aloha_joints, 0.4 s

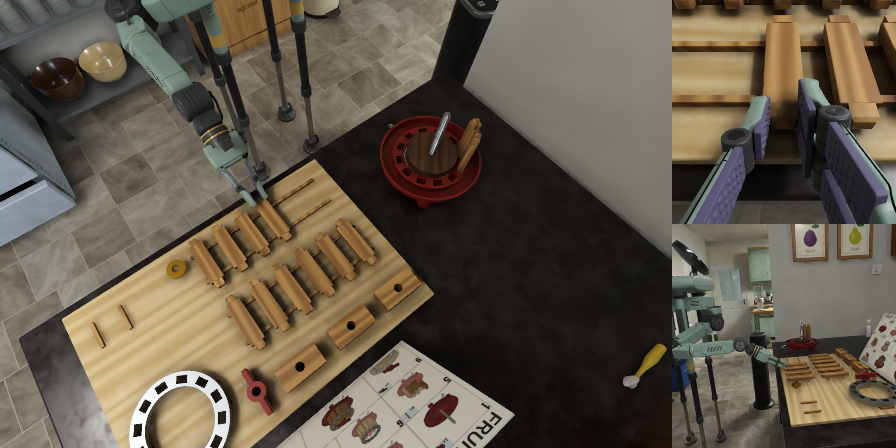R joints 115 76 -96 123 -109 33 5, 683 -295 801, 86 8 -50, 9 -100 0, 19. Torso joints 588. Base. Camera 1126 -355 1551, -34 22 -91, 53 85 0
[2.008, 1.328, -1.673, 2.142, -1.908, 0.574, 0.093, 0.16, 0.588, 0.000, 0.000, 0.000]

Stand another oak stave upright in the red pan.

[1.997, 1.368, -1.635, 2.146, -1.842, 0.590, 0.075, 0.00, 0.588, 0.000, 0.000, 0.000]
